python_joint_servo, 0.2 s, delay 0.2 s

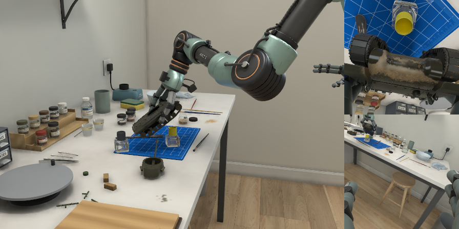R joints 12 38 52 121 -90 -38, 499 -356 899, 36 92 -15, 90 -30 33, 126, tips 0 -75 146, 12 74 147, -12 74 147. L joints 5 32 99 9 -98 -12, 463 492 858, 10 40 -91, -97 22 0, 64, tips 0 41 145, 12 -35 146, -12 -47 147. Torso joints 743. Camera -452 976 1162, 83 -48 -28, -50 -86 0
right.servo_j([0.213, 0.669, 0.906, 2.108, -1.566, -0.655])
right.gripper.move(0.126)
right.move_thumb(0.000, -0.075, 0.146)
right.move_index(0.012, 0.074, 0.147)
right.move_middle(-0.012, 0.074, 0.147)
left.servo_j([0.092, 0.566, 1.730, 0.158, -1.715, -0.215])
left.gripper.move(0.064)
left.move_thumb(0.000, 0.041, 0.145)
left.move_index(0.012, -0.035, 0.146)
left.move_middle(-0.012, -0.047, 0.147)
torso.move(0.743)

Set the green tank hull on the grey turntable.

right.servo_j([0.211, 0.670, 0.908, 2.109, -1.565, -0.654])
left.servo_j([-0.041, 0.867, 1.816, 0.329, -1.624, -0.108])
left.gripper.move(0.050)
left.move_thumb(0.000, 0.025, 0.143)
left.move_index(0.012, -0.021, 0.144)
left.move_middle(-0.012, -0.030, 0.146)
